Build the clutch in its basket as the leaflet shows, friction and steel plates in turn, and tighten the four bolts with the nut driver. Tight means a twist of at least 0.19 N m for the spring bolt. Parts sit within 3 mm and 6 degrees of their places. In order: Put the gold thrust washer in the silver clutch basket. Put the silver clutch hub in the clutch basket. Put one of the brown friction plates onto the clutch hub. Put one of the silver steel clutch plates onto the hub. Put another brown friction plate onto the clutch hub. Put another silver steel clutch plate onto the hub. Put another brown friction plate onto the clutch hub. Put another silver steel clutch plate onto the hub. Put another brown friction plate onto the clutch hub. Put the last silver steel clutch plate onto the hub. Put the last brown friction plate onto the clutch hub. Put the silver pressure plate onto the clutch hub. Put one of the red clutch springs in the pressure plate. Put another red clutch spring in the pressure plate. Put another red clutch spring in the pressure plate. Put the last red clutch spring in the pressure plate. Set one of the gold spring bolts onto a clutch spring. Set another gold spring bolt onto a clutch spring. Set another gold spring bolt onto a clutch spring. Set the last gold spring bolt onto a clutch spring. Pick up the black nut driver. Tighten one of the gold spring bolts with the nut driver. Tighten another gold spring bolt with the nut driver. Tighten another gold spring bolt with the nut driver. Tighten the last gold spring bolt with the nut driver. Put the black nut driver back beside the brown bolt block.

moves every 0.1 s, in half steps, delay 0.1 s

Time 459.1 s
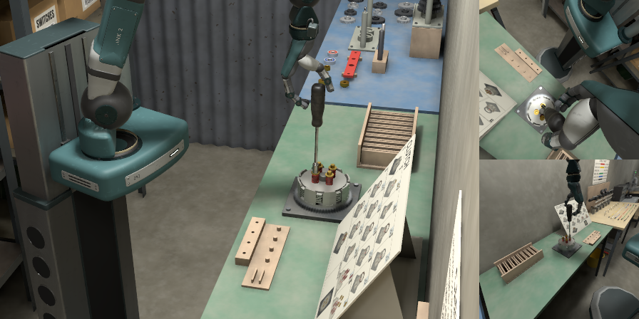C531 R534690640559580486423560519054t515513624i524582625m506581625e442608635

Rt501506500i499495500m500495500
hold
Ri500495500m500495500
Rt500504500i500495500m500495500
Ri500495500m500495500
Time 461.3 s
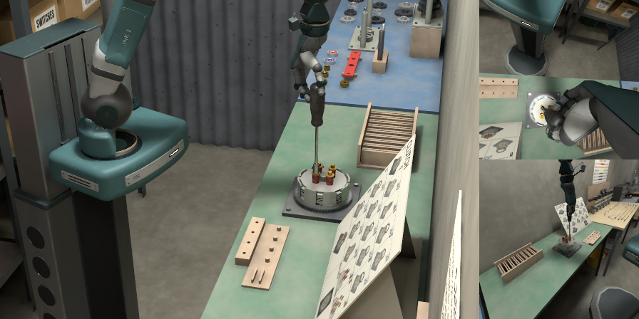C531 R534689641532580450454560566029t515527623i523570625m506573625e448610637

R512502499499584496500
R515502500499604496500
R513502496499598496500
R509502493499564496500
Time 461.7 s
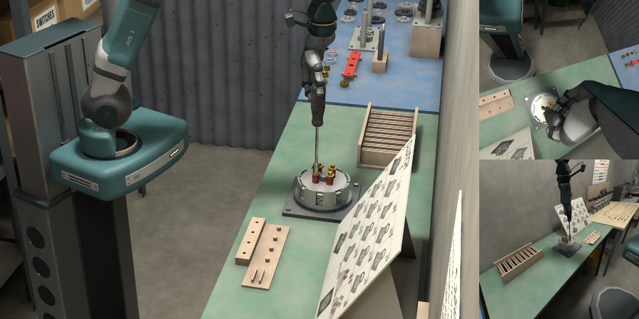C531 R535689641506580440489560579030t514526623i523569625m506573625e452612638

R504502493501526498500t507524493m499479493
hold
Rt510525493i498486496
hold
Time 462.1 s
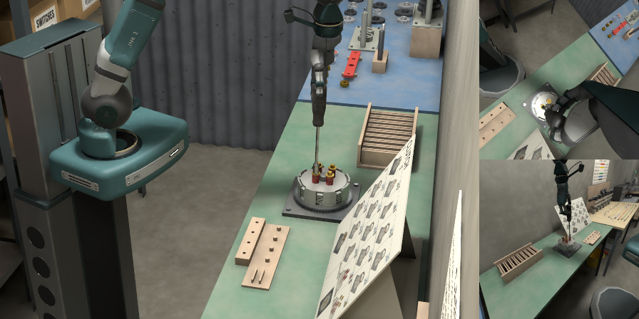C531 R535689641491580440512560579030t511526623i524568625m507574625e454613637

hold
R505500495500546500500t510526492m498478493
R509500493500588500500
R512502490499608498500
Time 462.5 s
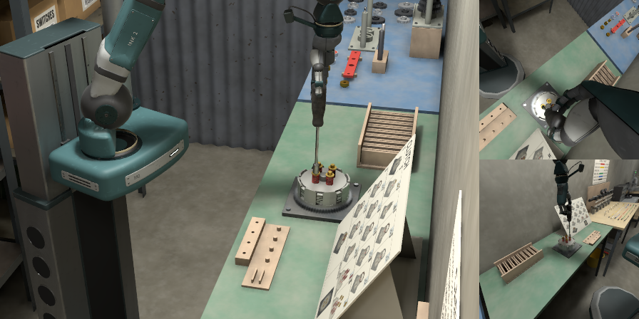C531 R535689641484580442520560577030t511526623i524568625m508574625e455613637

R509502487499602498500t512526492m497480494
R505502488500568500500
R502504491500530500500t518527491i498488496m495478493
hold
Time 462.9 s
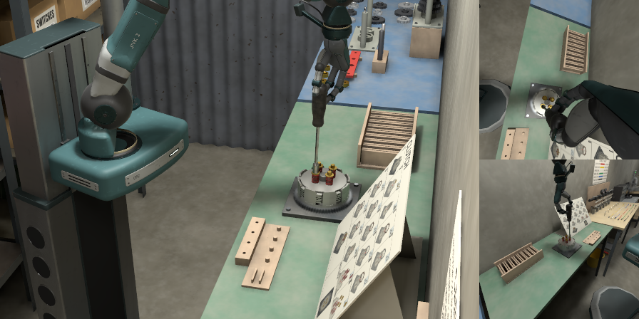C531 R536689641454580462562560550030t506526623i525566625m509576625e458614636

Rt520527491m496475491
Rt521527491
hold
R498502494501508502500t522527491
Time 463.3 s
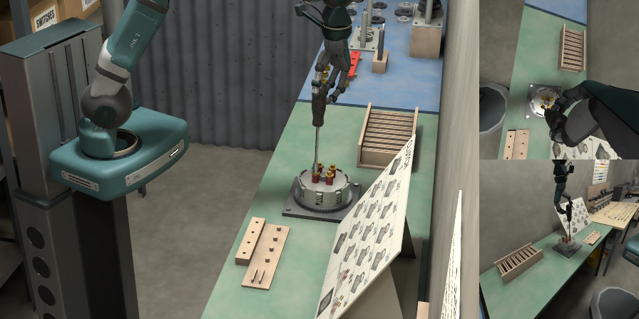C531 R536689641453580463564559549030t507526623i526566625m507576625e457614636

R500502492501520502500
R501502489501532502500
R500502492501526504500t520528490i495488496m498477493
hold
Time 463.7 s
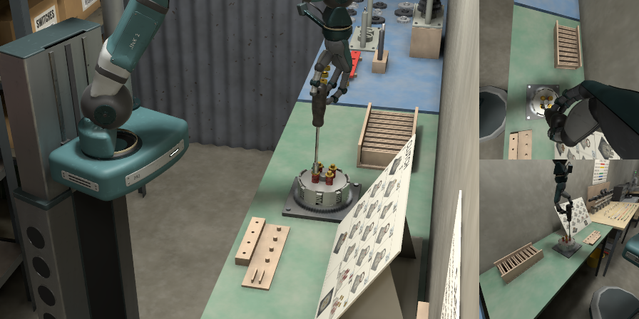C531 R536689641450581469569559542031t510525623i526566625m507577625e457614636

hold
Rm497475492
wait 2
Rt512515497i498494498m499487497
R498502492500506500500t500501500i501500500m501500500
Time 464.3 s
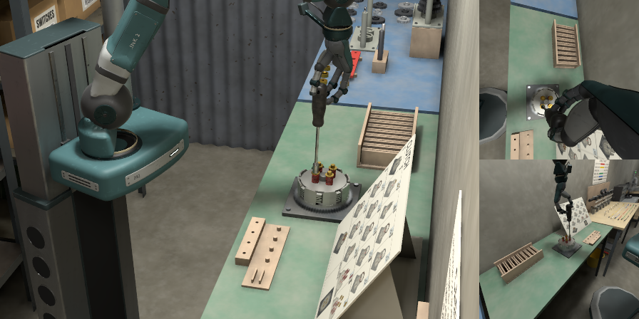C531 R536689641449580469569559541032t510525623i526566625m507577625e457614636

R496502495500500492500t500498500i500502500m500502500
R495502497500492479500t501496500i500505500m500505500
R491502498500476456500t503490500i500512500m499508500
R487504498496462437500t505490501i500513501m499504500
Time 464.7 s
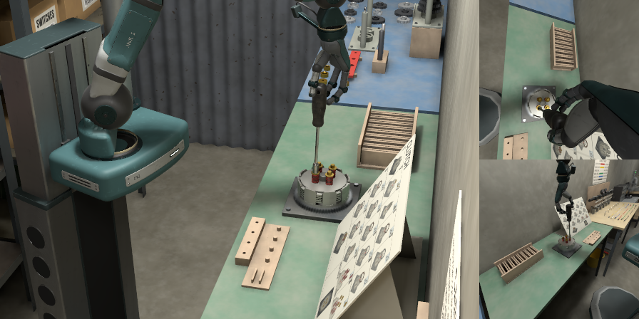C531 R536690641460586468574551544039t509521623i526570625m508581625e453612635

R482504495491456426500t504494501i498508501m499498500
R482508497486458423500t503498501m500495500
R485514498480460423500m500496500
R485516500477466426500t501501500
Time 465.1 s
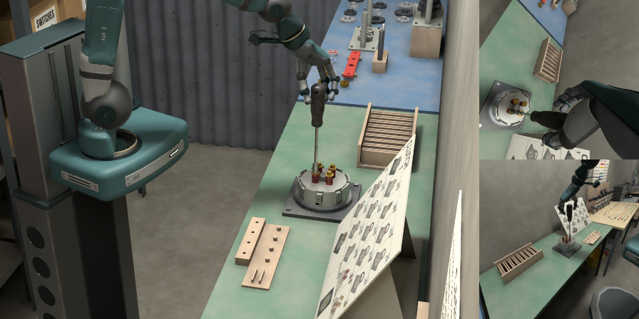C531 R535692641519589458574515565051t514514624i525580626m507580625e428605634

R490508501484480451500
hold
hold
R500502500
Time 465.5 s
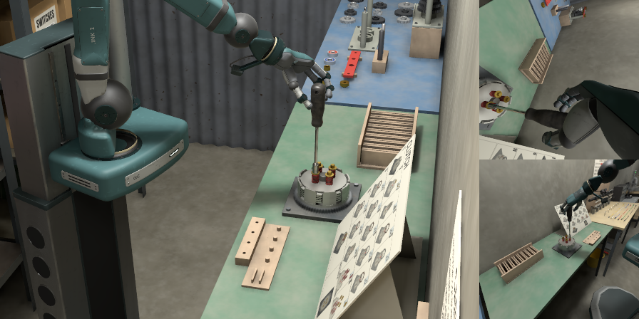C531 R535692640548575455568500573050t514515624i524580626m507579625e417604633

R498500501500500500500t501505500i499494500m500495500
hold
Ri500494500m500495500
Rt500504500i500494500m500495500
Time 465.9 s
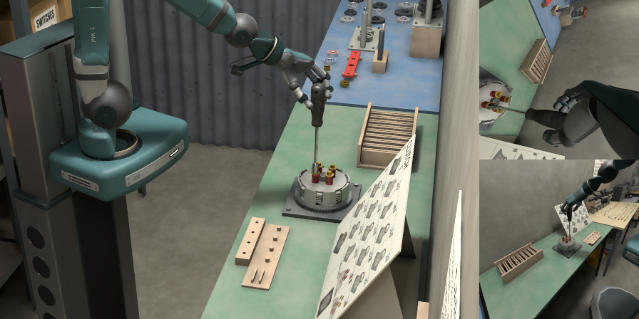C531 R535693641548575455568500573040t515519624i524574626m507575625e417604633

Rt500504500i500494500m500495500
Rt500504500i500494500m500495500
Rt500504500i500494500m500495500
Rt500504500i500494500m500495500
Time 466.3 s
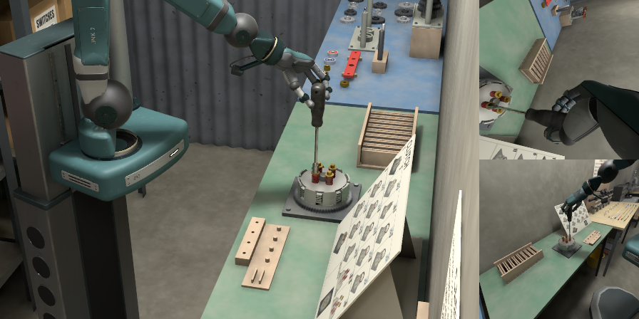C531 R535693641548575455568500573031t515523624i524568626m507569625e417604633

Rt500505500i500494500m500494500
Rt500503499i500497499m500498499
Rt501510498i499495498m500497498
Rt501517495i499493497m499494497
Rt501518495i498492497m499493497
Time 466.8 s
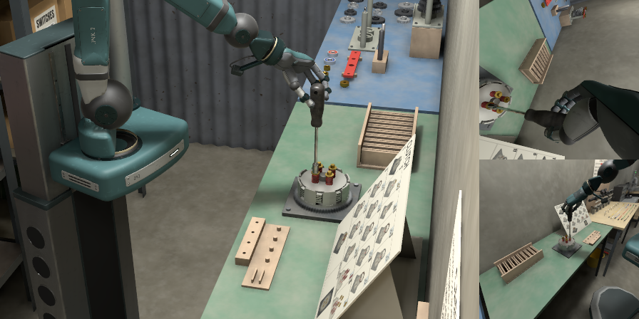C531 R535693641548575455568500573025t515524624i524564625m507566625e417604633

R500496500t501518495i498491497m499492497
R500492500i498490497
R500488500
R499484498
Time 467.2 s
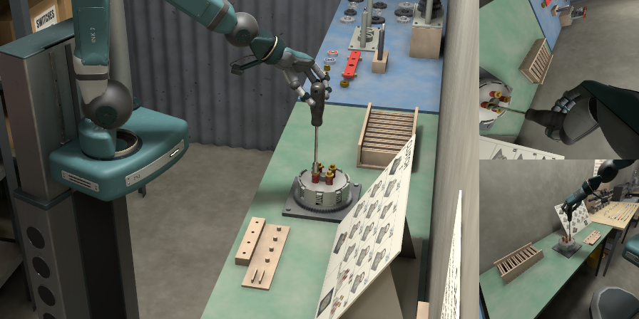C531 R535692641548575455568500573024t515525624i524564625m506566625e417604633

R498480499
R498476499
R499476498
R500478492501502502500
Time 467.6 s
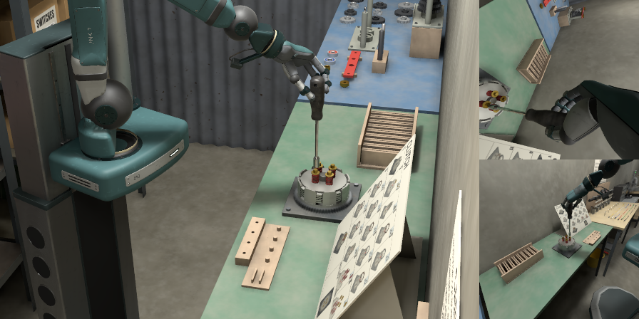C531 R534687640548575455568500573024t515525624i524564625m506566625e414604632

R496490480503508503500
R492504465505514503500
R488520445509522504500
R485528427512528507500
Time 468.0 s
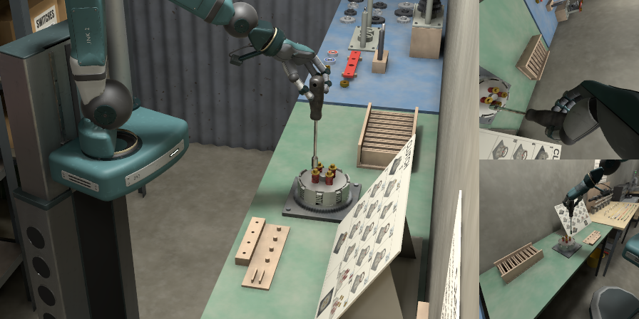C531 R533688634542578454575499567024t515525624i523564625m506566625e413604632

R484536407515536508500
R479542390517544508500
R476546380517546508500
R475546376519548507500
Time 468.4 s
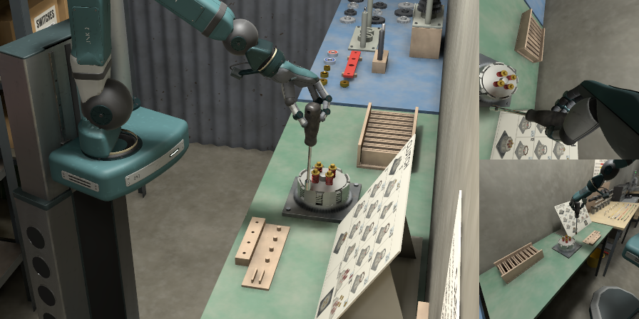C531 R529695616526585454589497546024t515526624i523564625m506566625e416604633

R475544376519550507500
R474546374518550505500
R474546374518548503500
R475544378518548503500
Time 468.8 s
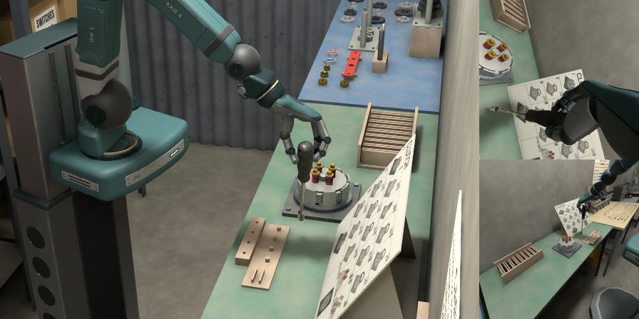C531 R524705592507592461599498513024t515526624i523564625m506566625e424604631

R475538391515542502500
R477532407511534501500
R482524430508526500500
R488516451506518500500
